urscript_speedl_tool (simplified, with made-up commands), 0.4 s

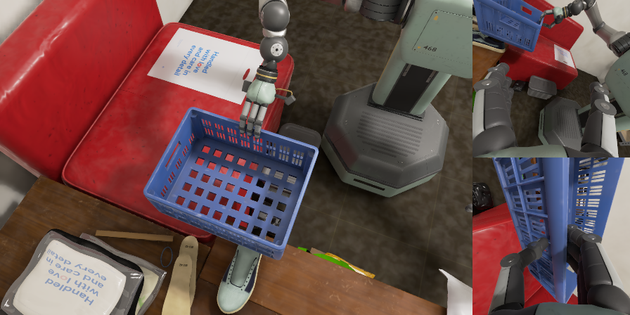R 3 856 527, -27 71 -65, -27 -71 -65, 9, tips 0 -13 143, 23 13 147, 0 13 147, -23 13 147. L 566 800 329, -82 27 50, 39 -38 84, 126, tips 0 76 145, 23 -74 147, 0 -74 147, -23 -74 147. Camera 1596, -4 89 45, 100 5 0

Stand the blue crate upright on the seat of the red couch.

right: speedl(in_tool([-0.224, -0.059, -0.055, 0.00, 0.00, 0.00]), a=5)
right: rq_move(255)
right: set_thumb([0.000, 0.000, 0.000])
right: set_index([0.000, 0.000, 0.000])
right: set_middle([0.000, 0.000, 0.000])
right: set_ring([0.000, 0.000, 0.000])
left: speedl(in_tool([0.001, 0.000, 0.001, 0.00, 0.00, 0.00]), a=5)
left: rq_move(0)
left: set_thumb([0.000, 0.000, 0.000])
left: set_index([0.000, 0.000, 0.000])
left: set_middle([0.000, 0.000, 0.000])
left: set_ring([0.000, 0.000, 0.000])
